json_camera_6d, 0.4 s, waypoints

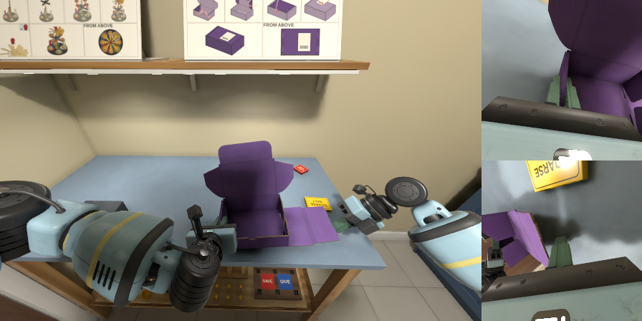R 264 209 483, -61 65 45, 79 52 33, 0. L -57 179 481, 10 -8 99, 99 -11 -11, 9. Base. Camera 465, 0 -83 -56
{"right": {"position": [0.264, 0.209, 0.483], "rotation": [0.024, -0.560, 0.828, 0.790, 0.519, 0.328], "gripper": 0.000}, "left": {"position": [-0.057, 0.179, 0.481], "rotation": [-0.122, -0.990, -0.067, 0.988, -0.115, -0.107], "gripper": 0.009}, "base": [0.000, 0.000, 0.000]}

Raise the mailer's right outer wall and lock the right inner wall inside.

{"right": {"position": [0.253, 0.194, 0.475], "rotation": [0.030, -0.563, 0.826, 0.790, 0.520, 0.326], "gripper": 0.000}, "left": {"position": [-0.050, 0.183, 0.485], "rotation": [-0.012, -0.997, -0.073, 0.999, -0.010, -0.035], "gripper": 0.004}, "base": [0.000, 0.000, 0.000]}
